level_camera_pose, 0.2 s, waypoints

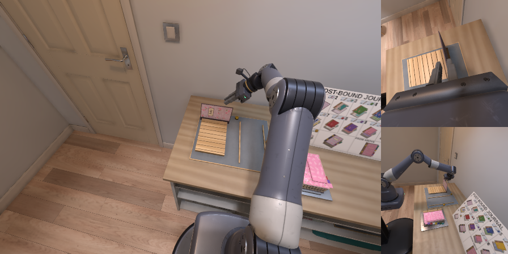R 187 551 631, -63 76 13, 21 0 98, 15. Base. Camera 731, 0 77 64, 100 0 0
R547638408437576513521500598015 B500500500

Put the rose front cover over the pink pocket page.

R547639408
